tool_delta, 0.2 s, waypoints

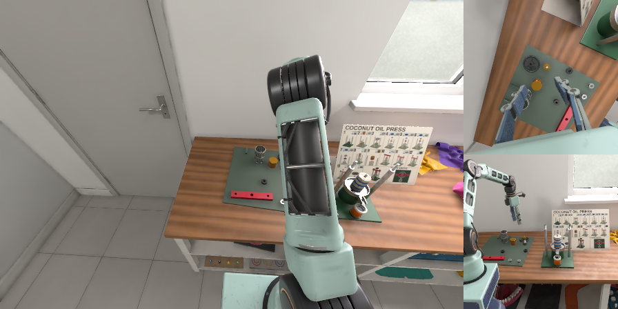R 269 530 632, 9 99 6, 55 0 -84, 69. Base. Camera 737, 0 71 70, 100 0 0

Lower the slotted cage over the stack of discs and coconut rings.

R467456519500493496500 B500500500
